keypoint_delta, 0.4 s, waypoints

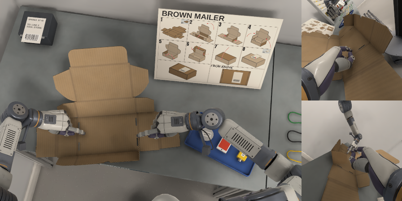R 0 1162 289, -53 85 -2, -85 -53 -3, 0, tips 32 78 95, 29 109 121, 5 40 64, -10 38 59, -22 37 55. L -331 1245 320, 15 99 0, -99 15 -5, 0, tips 33 -78 95, 29 -110 121, 5 -40 64, -10 -37 59, -22 -37 55. Camera 1245, -1 94 33, 100 1 0

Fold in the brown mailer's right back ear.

R506500515503502502503503504t501500500i501500501m500500500r500500500l500500500 L500510499490500501491501501t500500500i497521505m500500500r500500500l501500500
